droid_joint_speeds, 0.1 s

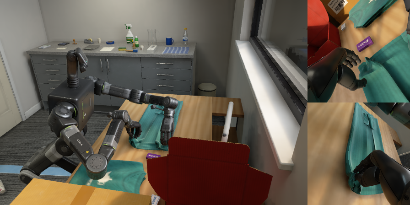R joints 65 37 -61 129 -118 76 -163, 376 -28 49, 0 0 -100, 44 90 0, 0, tips 12 40 123, 21 50 126, 3 49 126, -12 47 122, -28 49 109. L joints 81 4 -59 54 88 -80 -55, 576 -60 49, 0 0 -100, 14 99 0, 48, tips 15 -16 124, 21 -79 125, 4 -78 125, -12 -79 122, -28 -81 109. Torso joints 191. Base. Camera 661 -1213 879, -11 89 -45, 99 10 -4

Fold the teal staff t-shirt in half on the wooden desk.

[0.00, 0.00, 0.00, 0.00, 0.00, 0.00, 0.00, 1.00, 0.000, 0.000, 0.000, 0.000, 0.000, 0.000, 0.000, 0.000, 0.000, 0.000, 0.000, 0.000, 0.000, 0.000, 0.000, -0.03, 0.04, 0.00, 0.06, -0.01, 0.01, 0.01, 0.50, 0.000, 0.000, 0.000, 0.000, 0.000, 0.000, 0.000, 0.000, 0.000, 0.000, 0.000, 0.000, 0.000, 0.000, 0.000, 0.000, 0.000, 0.000, 0.00]
